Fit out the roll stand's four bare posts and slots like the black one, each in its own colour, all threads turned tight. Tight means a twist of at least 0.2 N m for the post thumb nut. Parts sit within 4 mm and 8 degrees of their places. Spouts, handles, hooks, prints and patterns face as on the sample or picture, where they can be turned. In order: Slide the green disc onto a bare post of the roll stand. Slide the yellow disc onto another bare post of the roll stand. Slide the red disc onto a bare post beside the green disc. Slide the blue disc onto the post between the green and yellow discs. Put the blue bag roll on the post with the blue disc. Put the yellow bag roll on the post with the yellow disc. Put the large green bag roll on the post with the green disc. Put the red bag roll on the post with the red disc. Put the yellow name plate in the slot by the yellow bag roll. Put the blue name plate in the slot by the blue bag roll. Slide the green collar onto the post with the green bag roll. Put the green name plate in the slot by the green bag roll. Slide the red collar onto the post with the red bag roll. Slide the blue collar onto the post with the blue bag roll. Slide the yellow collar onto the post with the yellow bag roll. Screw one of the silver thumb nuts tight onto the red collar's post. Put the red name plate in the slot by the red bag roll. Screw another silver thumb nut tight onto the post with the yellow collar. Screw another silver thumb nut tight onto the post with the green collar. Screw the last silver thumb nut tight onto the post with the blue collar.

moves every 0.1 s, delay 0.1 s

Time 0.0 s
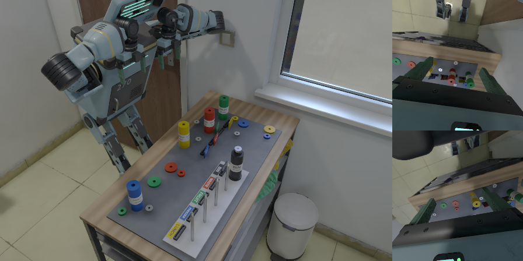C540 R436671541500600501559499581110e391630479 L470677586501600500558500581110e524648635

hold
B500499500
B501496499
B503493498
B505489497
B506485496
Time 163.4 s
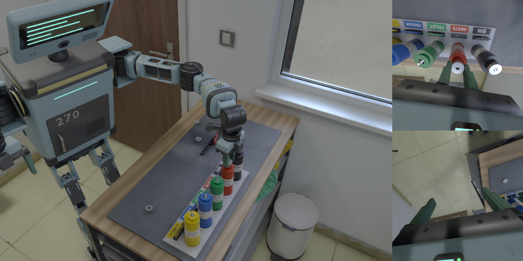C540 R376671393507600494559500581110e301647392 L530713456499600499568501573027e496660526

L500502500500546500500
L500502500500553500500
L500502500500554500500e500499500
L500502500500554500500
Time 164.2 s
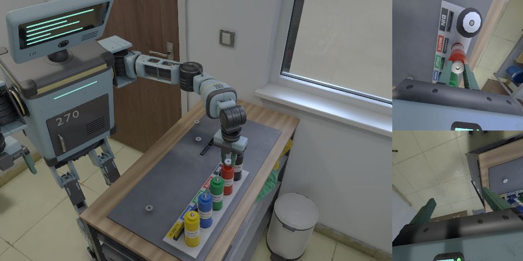C540 R376671393507600495559500581110e301647392 L530713456499600499577500436027e496660526

L501502500500554500500
L501502500500554500500
L501502500500554500500e500499500
L501502500500553500500
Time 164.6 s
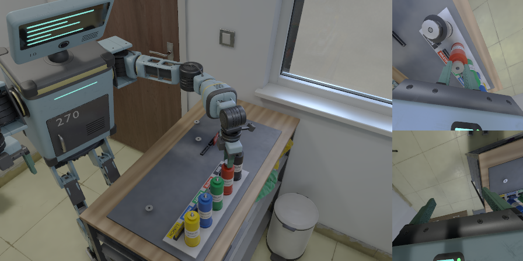C540 R376671393507600494559500581110e301647392 L530713456499600499505499400027e496661526

L501502500500554500500
L501502499500554500500
L501502499500546500510
L501502499500508500500e499498500
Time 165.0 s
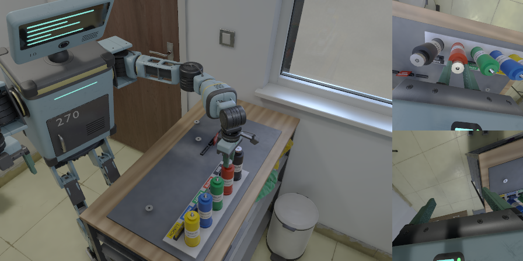C540 R376671393507600494559500581110e301647392 L530713456499600499432499427028e496661526

L500501500500468500500
L500499500500450500500
L500500501500447500500
L500500500500447500500e500498501
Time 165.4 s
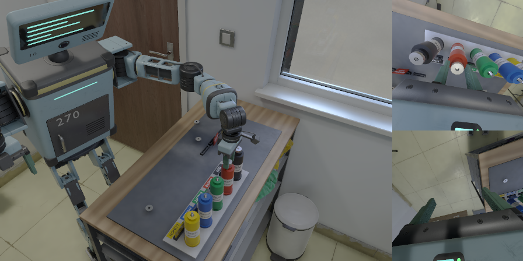C540 R376671393507600494559500581110e301647392 L530713456499600499471499404037e496661526

L500500500500446500500
L500500500500446500500
L500500500500446500500
L500500500500446500500e500498500
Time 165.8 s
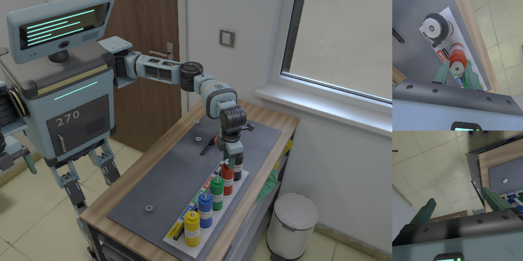C540 R376671393507600495559500581110e301647392 L530713456499600499549499413037e496661526

L500500500500446500500
L500499500500446500500
L500500500500446500500
L500500500500447500500e499498499
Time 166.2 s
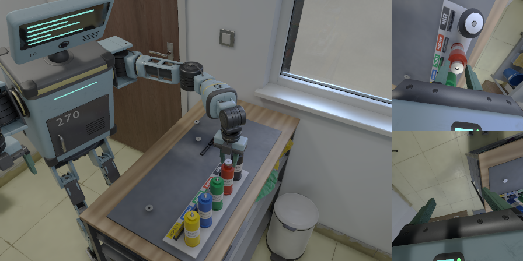C540 R376671393507600494559500581110e301647392 L530713456499600499597500477037e496661526

L500500500500447500500
L500499500500446500500
L499502500500446501500
L500500500500447500500e501498500
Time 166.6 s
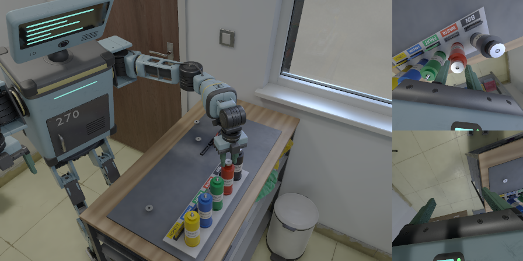C540 R376671393507600495559500581110e301647392 L530713456499600499583501555037e496661526

L500500500500447500500
L500499500500446500500
L500499500500446500500e500498500
L500500500500446500500
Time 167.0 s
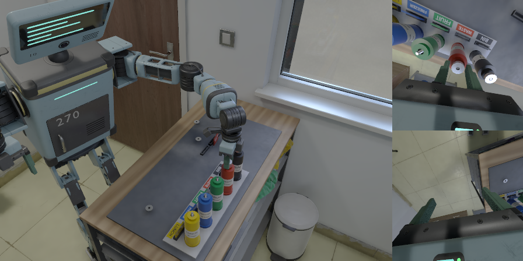C540 R376670393507600494559500581110e301647392 L530713456499600499517501599037e496660526

L500500500500446500500
L500500500500446500500
L500500500500447500500e499498501
L500500500500446500500
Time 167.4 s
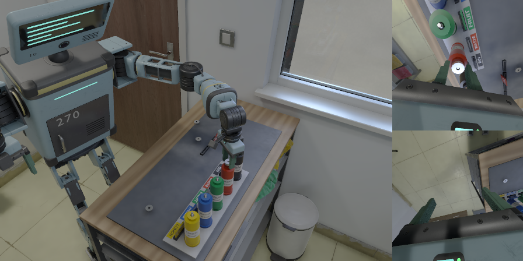C540 R376671393507600494559500581110e301647392 L530713456499600499439500580037e496660526

L500499500500446499500
L500501500500446500500
L500499500500454500481e500497501
L500500501500492500500
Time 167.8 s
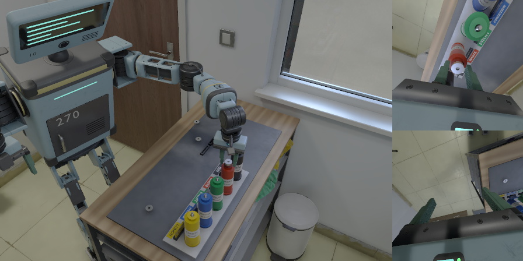C540 R376671393507600495559500581110e301647392 L530713456499600499401499511037e496660526

L500500500500532500500
L501500500500550500500
L501500500500554500500
L501500500500554500500e500498500
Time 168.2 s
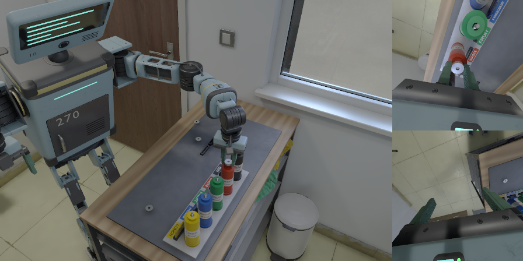C540 R376671393507600494559500581110e301647392 L530713456499600499416500554027e496661526

L501501500500554500500
L501501500500554500500
L501501500500554500500
L501501500500554500500e500499499
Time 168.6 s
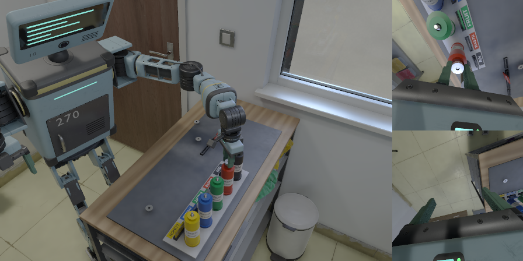C540 R376671393508600494559500581110e301647392 L530713456499600499482501598027e496661526

L501501500500554500500
L501501500500553500500
L501501499500554500500
L501501499500554500500e499499498
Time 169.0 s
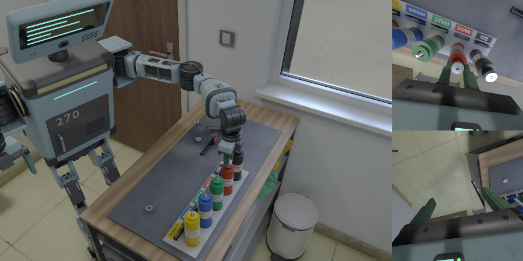C540 R376671393507600495559500581110e301647392 L530713456499600499551501586027e496661526

L501501499500554500500
L501501499500553500500
L501501499500553500500
L501501499500554500500e500498499
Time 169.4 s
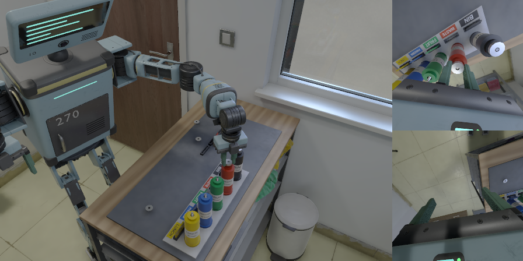C540 R376671393507600494559500581110e301647392 L530713456499600499599501512027e496661526

L501501499500554500500
L500501499500554500500
L500501499500554500500
L500501499500554500500
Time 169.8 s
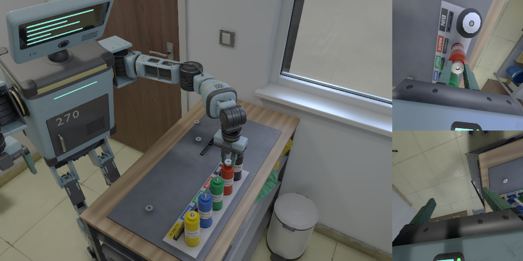C540 R376671393507600494559500581110e301647392 L530713456499600499577500436027e496661526

L500501499500554499500e500498499
L500501499500554500500
L500501499500554500500
L500501499500554500500
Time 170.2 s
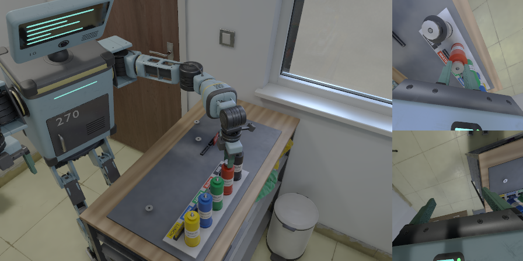C540 R376671393507600494559500581110e301647392 L530713456499600499505499400027e496661526

L500501500500554500500e501499501
L500501500500554500500
L500501500500550500500
L500501500500530500500
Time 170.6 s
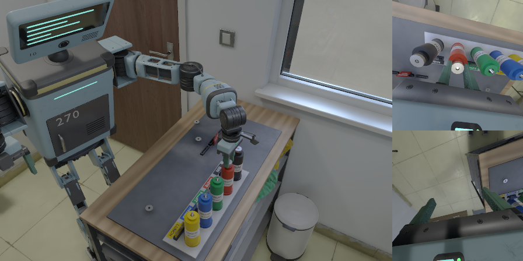C540 R376671393507600495559500581110e301647392 L530713456499600499431499428027e496661526

L500501500500510500500
hold
hold
L500501500500477500510
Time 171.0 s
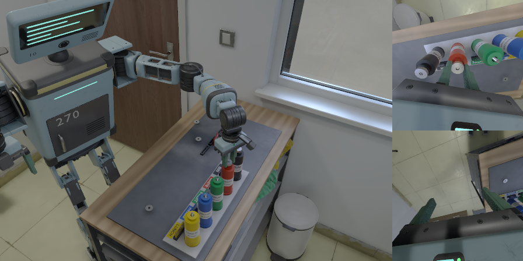C540 R376671393507600494559500581110e301647392 L530713456499600499419499441027e496661526

L500501500500455500509e500498500
L500501500500447500500
L500499500500446500500
L500500500500446500500
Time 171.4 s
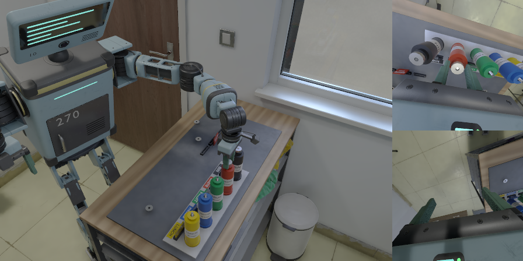C540 R376671393507600494559500581110e301647392 L530713456499600499470499404036e496661526

L500500500500446500500e500498500
L500500500500446500500
L500499500500446500500
L500500500500447500500
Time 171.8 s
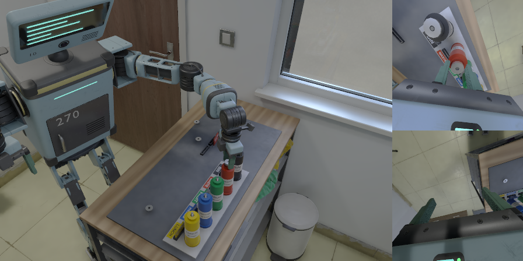C540 R376671393507600494559500581110e301647392 L530713456499600499550499413036e496661526

L500500500500447500500e500498500
L500500500500446500500
L500499500500446500500
L500501500500446500500
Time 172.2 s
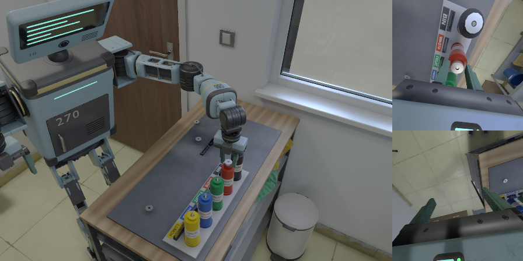C540 R376671393507600494559500581110e301647392 L530713456499600499597500477036e496661526

L500500500500446500500e500498500
L500500500500447500500
L500499500500447500500
L500501500500446500500e500499500
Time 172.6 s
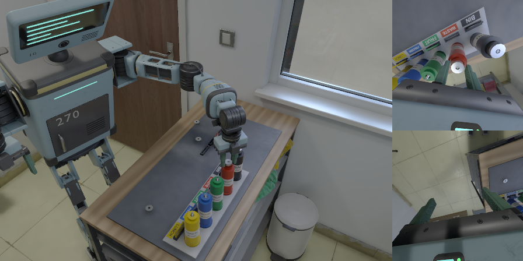C540 R376671393507600495559500581110e301647392 L530713456500600499589501546036e496660526

L500500500500446500500
L500500500500446500500
L500499500499446500500
L500500500499446500500e500498501
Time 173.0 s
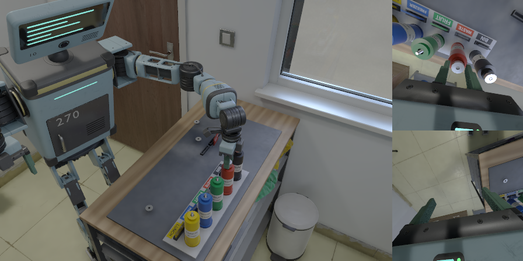C540 R376671393507600494559500581110e301647392 L530713456499600499516501599036e496661526

L500500501500447500500
L500500500500447500500
L500501500500446500500
L500500500500446500500e501498500
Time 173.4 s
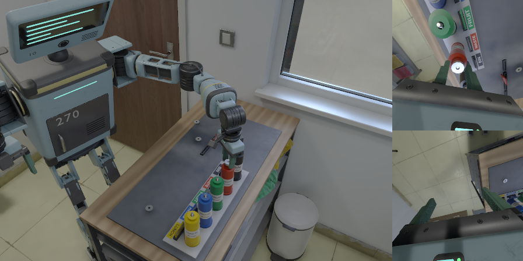C540 R376671393507600495559500581110e301647392 L530713456499600499439500580036e496661526

L500500500500446500500
L500500500500446500500
L500498500499454500481
L500500500500492500500e500497501
